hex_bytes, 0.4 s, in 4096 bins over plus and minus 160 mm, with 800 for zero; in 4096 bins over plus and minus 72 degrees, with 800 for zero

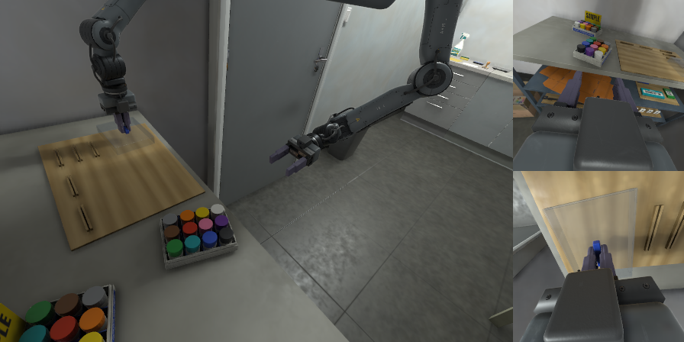R -399 473 733, 0 100 0, -71 0 -71, 11. L 135 424 559, -74 21 -64, -66 0 75, 60. Base. Camera 527, 9 63 77, 99 -14 0

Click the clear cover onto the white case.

A1882F5ED80C806752FFF8008008008008008005D9800800800
